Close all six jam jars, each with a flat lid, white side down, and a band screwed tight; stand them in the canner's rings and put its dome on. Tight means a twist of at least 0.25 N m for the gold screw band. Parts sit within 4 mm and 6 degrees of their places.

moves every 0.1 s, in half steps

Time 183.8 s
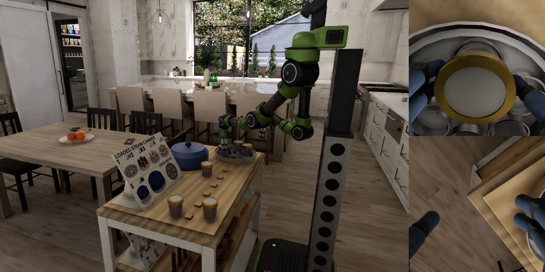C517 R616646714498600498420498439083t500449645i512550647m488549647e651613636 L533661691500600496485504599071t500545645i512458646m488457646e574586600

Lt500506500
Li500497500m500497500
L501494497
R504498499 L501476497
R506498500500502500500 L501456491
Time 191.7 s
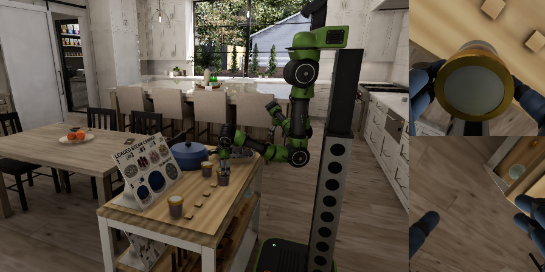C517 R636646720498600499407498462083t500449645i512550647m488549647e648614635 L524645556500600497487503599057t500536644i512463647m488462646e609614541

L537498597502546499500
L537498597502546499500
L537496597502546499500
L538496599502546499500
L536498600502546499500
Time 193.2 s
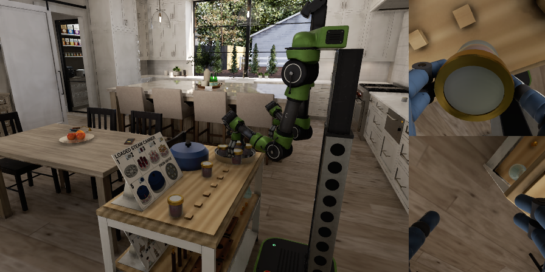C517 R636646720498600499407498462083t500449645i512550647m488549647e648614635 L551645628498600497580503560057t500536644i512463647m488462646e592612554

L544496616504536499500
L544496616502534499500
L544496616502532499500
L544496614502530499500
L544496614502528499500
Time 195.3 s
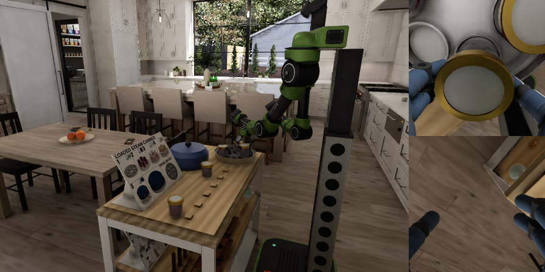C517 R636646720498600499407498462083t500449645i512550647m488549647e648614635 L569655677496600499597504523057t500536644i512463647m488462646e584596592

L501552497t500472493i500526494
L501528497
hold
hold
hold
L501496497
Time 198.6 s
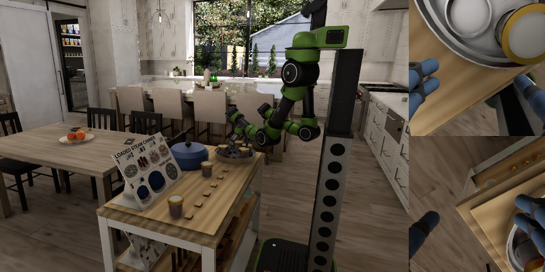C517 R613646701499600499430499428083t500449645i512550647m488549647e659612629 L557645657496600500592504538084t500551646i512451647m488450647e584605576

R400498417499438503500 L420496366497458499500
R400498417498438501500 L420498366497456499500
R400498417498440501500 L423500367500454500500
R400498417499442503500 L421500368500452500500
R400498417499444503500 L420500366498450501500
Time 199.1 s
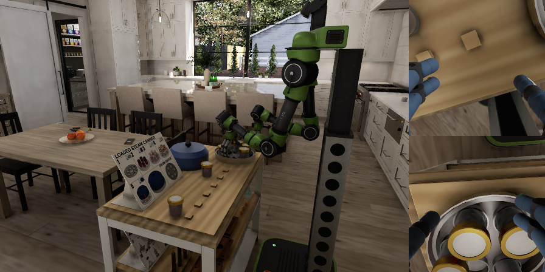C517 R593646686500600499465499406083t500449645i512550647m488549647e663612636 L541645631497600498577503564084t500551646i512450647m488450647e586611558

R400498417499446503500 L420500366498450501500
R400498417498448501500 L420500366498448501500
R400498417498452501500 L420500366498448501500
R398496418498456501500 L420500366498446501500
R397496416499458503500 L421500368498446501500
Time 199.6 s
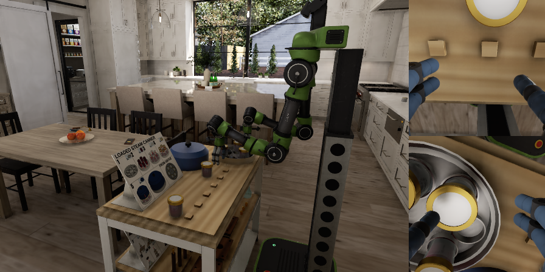C517 R569646666501600499508499400083t500449645i512550647m488549647e652614642 L521645599499600498542503591084t500551646i512450647m488450647e588612548

R400496417499460503500 L421500368499446503500
R400498417498464501500 L418498367499446503500
R400498417498466501500 L418498367498448501500
R400498417498468501500 L418498367500448500500
R403496418498472501500 L419500369500450500500
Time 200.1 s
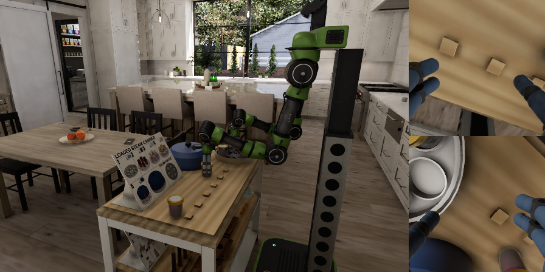C517 R546646648501600499535498406083t500449645i512550647m488549647e634613641 L503645570501600498503502600084t500551646i512450647m488450647e584612543

R403496418499474503500 L421500368499450503500
R403496418499474503500 L421498368498452501500
R403496420499476503500 L420498366498454501500
R403496420498478501500 L418498367498458501500
R403496420498480501500 L419498369499460503500
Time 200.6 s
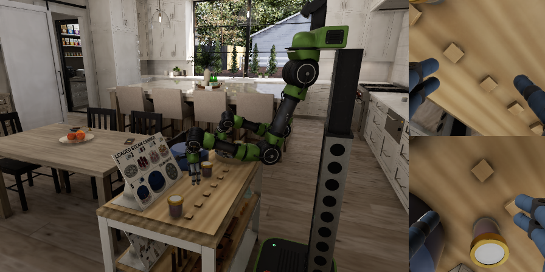C517 R523645630502600499552498415083t500449645i512550647m488549647e614608635 L484645540502600498467502594084t500551646i512450647m488450647e573609536

R407496423498482501500 L420498371499462503500
R416496430499484503500 L427498378499466503500
R433496445499488503500 L441496401498474501500
R455498462499492503500 L459496430498484501500
R477498481 L479496463
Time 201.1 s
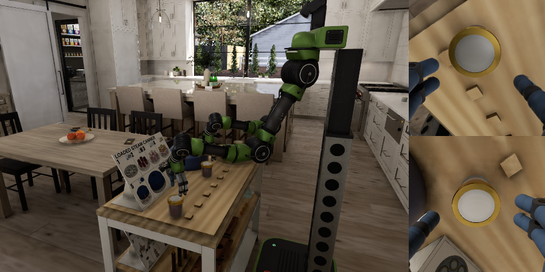C517 R505645616502600499561498421083t500449645i512550647m488549647e598599628 L469645516502600499446502584084t500551646i512450647m488450647e560602527

L494496485
L499496498499498503500
hold
R503498501 L503498501
hold
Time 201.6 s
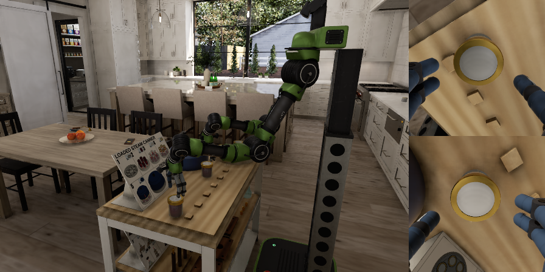C517 R504645615501600498562498422083t500449645i512550647m488549647e597599627 L468645514501600499445502583084t500551646i512450647m488450647e559601526

hold
R503522501 L501522502
R503556503 L501554502
R503580503 L501578504
R503586503 L501584502
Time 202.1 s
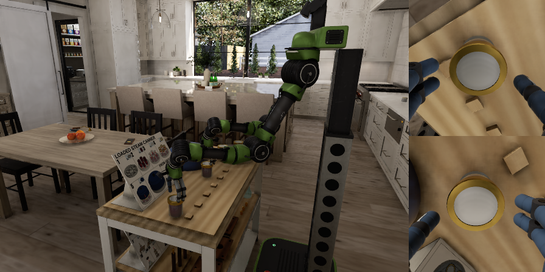C517 R504653615501600498562498422083t500449645i512550647m488549647e597599627 L467653514501600499445502583084t500551646i512450647m488450647e559601526

R503564501 L503564501
R503534501
hold
hold
L503498501
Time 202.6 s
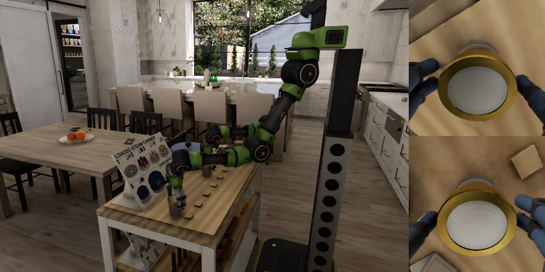C517 R504661615501600498562498421083t500449645i512550647m488549647e597599627 L467661514501600499445502583084t500551646i512450647m488450647e559602527

hold
hold
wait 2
L503496503
R503498503
L503496503
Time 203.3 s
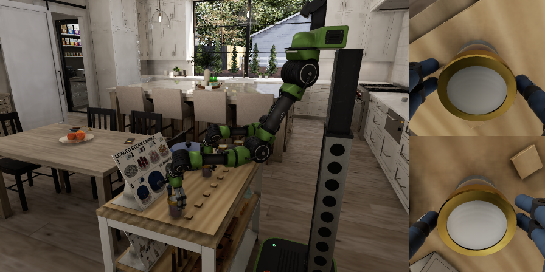C517 R504661615501600498562498422083t500449645i512550647m488549647e597599628 L467661514501600498445502583084t500551646i512450647m488450647e559602527

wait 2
Rt500502500i500499500m500499500 Li500501500m500501500
Rt500510500i500491500m500491500 Lt500491500i500510500m500510500
Rt500512500i500489500m500489500 Lt500489500i500512500m500512500
Rt500512500i500489500m500489500 Lt500489500i500512500m500512500
Rt500512500i500489500m500488500 Lt500489500i500512500m500512500
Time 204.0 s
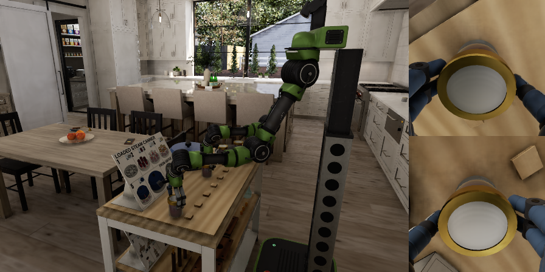C517 R504661615501600498562498422064t500459645i512540647m488540647e597599628 L467661514501600498445502583065t500542646i512461647m488460647e560602527

Rt500499500i500488500m500488500 Lt500500499i500511500m500512500
Rt500507499i500495499m500495499 Lt500492498i500505499m500505499
Rt500519496i500488497m500487497 Lt500481495i500513497m500512497
Rt500532491i500482495m500481495 Lt500467491i500519495m500518495
R503482501t500532491i500479495m500479495 L503476503i500521495m500520495
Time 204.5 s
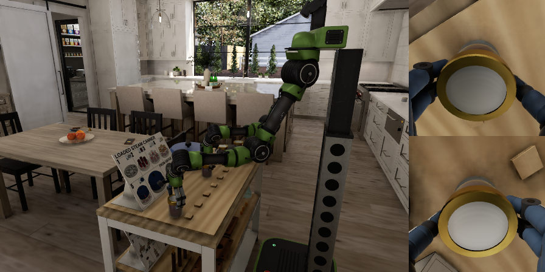C517 R504661615501600498562498422058t500461645i512537647m488537647e597599628 L467661514501600498445502583059t500539645i512464647m488464646e559602527

R503460501500498500500t500531491i500476494m500475494 L503448503t500469492i500525494m500524494
R503430501t500529492i500475494m500474494 L510414515500502500500t500471492m500525494
R504406505500494500500 L520392533500504500500
R506392510500492500500 L533392560500506500500
R509390518500488500500 L544406582500508500500
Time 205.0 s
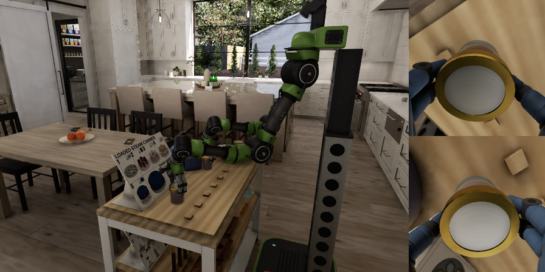C517 R504647616501600498564498423057t500464644i512537646m488538647e598599628 L470645519501600498446502584058t500538644i512463647m488463646e562603529

R516404535500488500500 L551432600500510500500
R525424557 L556450611499512498500
R534452579500496500500 L560468616499516498500
R539476592 L561478620500518500500
R542490599 L563486619502518499500
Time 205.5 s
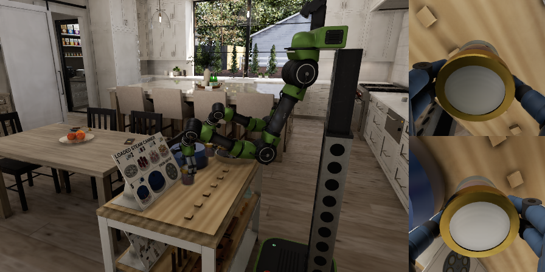C517 R509632628501600499569498427057t500464644i512537646m488538647e602602633 L482635543501600497455503589058t500538644i512463647m488463646e571608537

R541496602 L561492620502518499500
R541496602 L561494620502520499500
R541496602500502500500 L561496620502520499500
R541496602 L560496618500522500500
R544496603500504500500 L562496617500522500500
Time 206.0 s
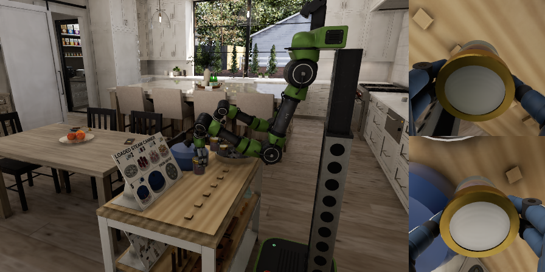C517 R518632651501600498568498427057t500464644i512537646m488537647e610607641 L495634569500600497469503595058t500538644i512463647m488463646e580611544

R544496603500504500500 L563496619502524499500
R543496601500504500500 L563496619502524499500
R541496602502506499500 L560496618502524499500
R540496600 L560496618502524499500
R541496602502506499500 L560496618502524499500
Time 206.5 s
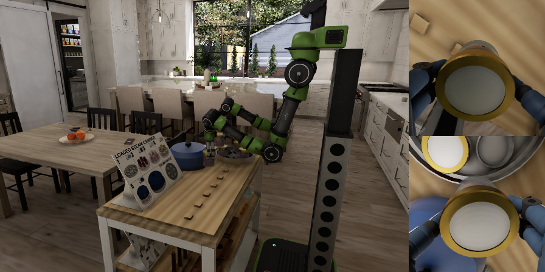C517 R526632672501600498566498425057t500464644i512537646m488537647e617609648 L507634593500600497485503599058t500538644i512463647m488463646e584611549

R543496601500506500500 L560496618502522499500
R543496601 L560496618502522499500
R542496599501504502500 L560496618502522499500
R542496599501506502500 L560496618500522500500
R542498599 L560496618501520502500
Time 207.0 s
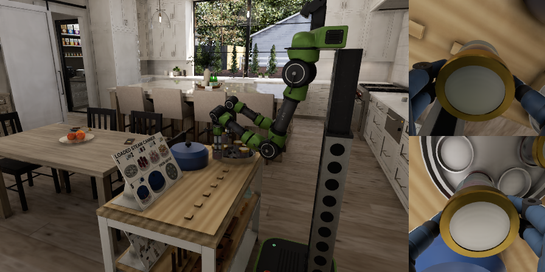C517 R536632696501600498562498422057t500464644i512537646m488537647e620610653 L521634622500600497505503600058t500538644i512463647m488463646e584610556

R536518589502504499500 L562496617503518501500
R531544572 L561496615502520499500
R520558546502500499500 L554494601502518499500
R511556522500498500500 L544494582502514499500
R504538505 L527494552502510499500
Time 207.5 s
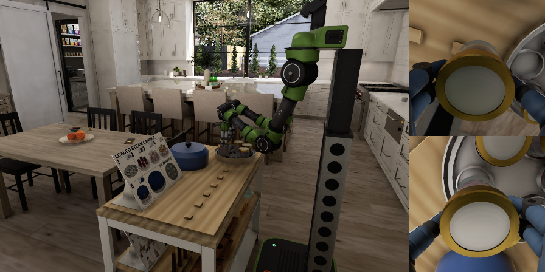C517 R542642711501600498562497421057t500464644i512537646m488537647e623610656 L534634646500600497518503598058t500538644i512463647m488463646e582607567

L514496524
hold
hold
Lt500471493
hold
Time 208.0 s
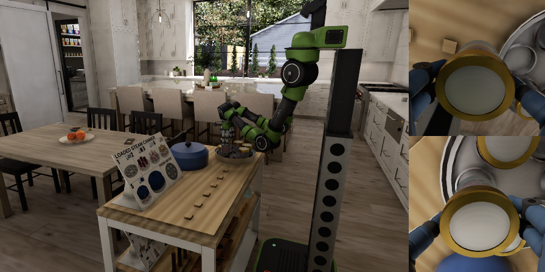C517 R542644711501600498562498421057t500464644i512537646m488537647e624610656 L535634650500600498521502598058t500538644i512463647m488463646e582607569

hold
hold
R502494495 L501496493
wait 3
R501496497
hold
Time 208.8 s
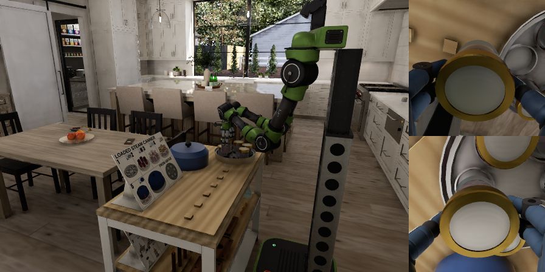C517 R542644711501600498562497421057t500464644i512537646m488537647e624610655 L535634649500600498521502598058t500538644i512463647m488463646e582607569

R501502497
R500522500499500498500
R499546503
R499568503497500499500
R500574500
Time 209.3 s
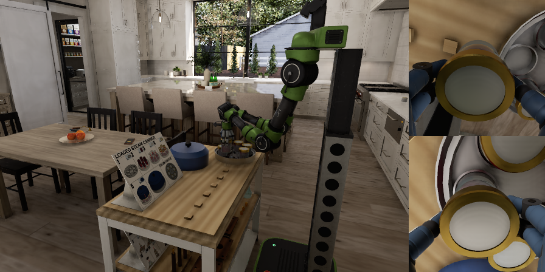C517 R542654712503600497562496422057t500464644i512537646m488537647e624610656 L535634649500600498521502598058t500538644i512463647m488463646e582607569

R501560497
R503538497
R503516497
hold
hold
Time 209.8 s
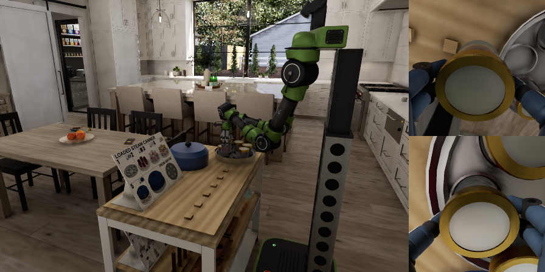C517 R541660712502600497562496422056t500464644i512537646m488537647e625611655 L536634649500600498521502598058t500538644i512463647m488463646e582607569

hold
hold
hold
R501496497
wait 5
R501496497
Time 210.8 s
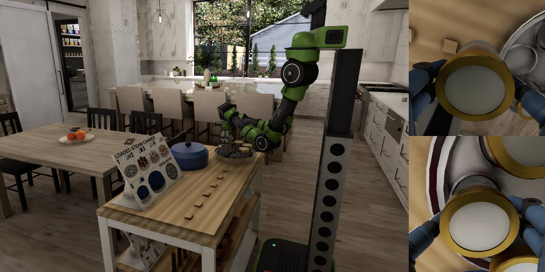C517 R541660712502600496562496422057t500463644i512537646m488538646e625611655 L535634649500600498521502598058t500538644i512463647m488463646e582607569

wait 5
R501498497t500526494i500477495m500477494
R503500497t500512498i500490498m500489498
R504504499t500499500i500501500m500501500 Lt500472494i500526493m500526494
R504506499t500498500i500502500m500502500
Rt500497500i500503500m500503500
Rt500497500i500503500m500503500
Rt500490500i500509500m500509500
Rt500488501i500510500m500510500
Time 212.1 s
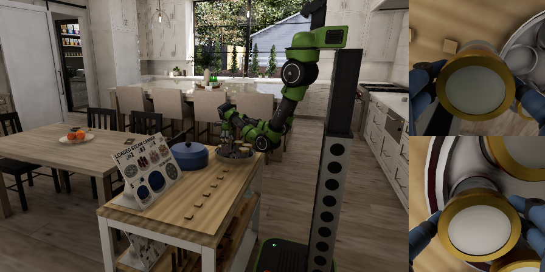C517 R542661712502600496562496422067t500458644i512542646m488542647e625611655 L535634649500600498521502598058t500538645i512464646m488463646e582607569

Rt500491501i500508500m500508500
hold
R501496497m500501500
R501486497 L503498501
R501472497 L505500507
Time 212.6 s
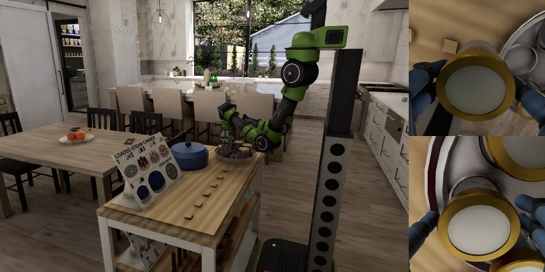C517 R542661712502600497562496422083t500449645i512550646m488550647e625611655 L535634649500600498521502598058t500538645i512464646m488463646e582607569

R510448498 L510502515501502502500
R521428498500502500500 L513504521
R552428501500506500500 L517508526500504500500
R587446502500512500500 L518510529500504500500
R616468503500518500500 L520510533
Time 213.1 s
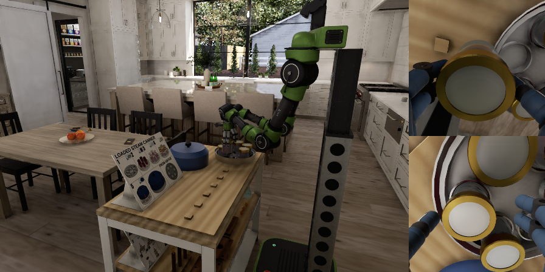C517 R549648712502600497559496420084t500449645i512550646m488550647e629612653 L538637654500600497523503597058t500538645i512464646m488464646e582606571

R628482502500522500500 L521512537503504501500
R631490504502524499500 L521512537502504499500
R628494502502524499500 L521514537502506499500
R628496502501526497500 L519512537
R628498502501528497500 L519512537500504500500
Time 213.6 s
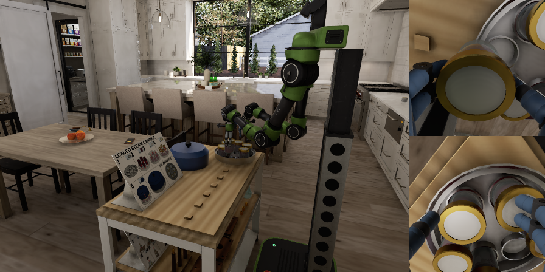C517 R575646713500600497546497411084t500449645i512550646m488550647e646614643 L542640662500600498526502597058t500538645i512464646m488464646e582604576

R631498504501532497500 L521512537500504500500
R631498504502534499500 L520512533
R626498503502534499500 L518510529
R621498501502536499500 L514508524501502502500
R601498500502532499500 L510504520
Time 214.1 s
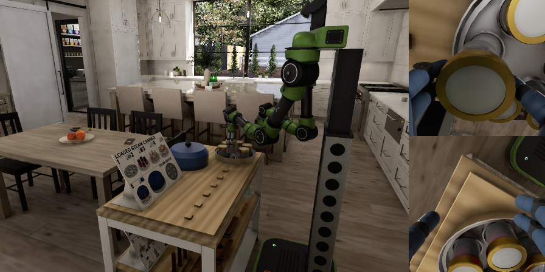C517 R606646714500600497520498402084t500449645i512550646m488550647e655612628 L546644671500600498528503596058t500538645i512464646m488464646e582602580

R580500500502526499500 L508502514
R549500500501516497500 L506500509
hold
hold
hold
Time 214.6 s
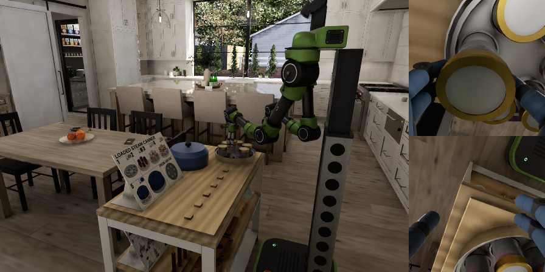C517 R616646714500600498508498400084t500449645i512550646m488550647e656611623 L547645673499600498528503596058t500538645i512464646m488464646e582602582

L501518497497500499500
L499540498
L500564500496500500500
L500572500
L501562497
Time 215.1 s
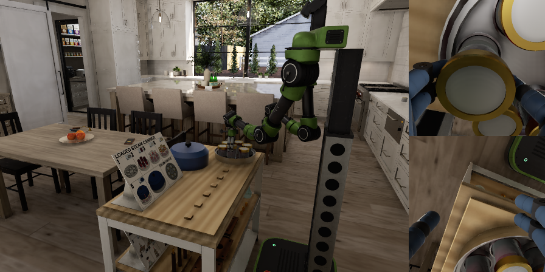C517 R616646714500600498508498400084t500449645i512550646m488550647e656611623 L547653674500600495528505596058t500538645i512464646m488464646e582601582

L501542497
L501520497
hold
hold
hold
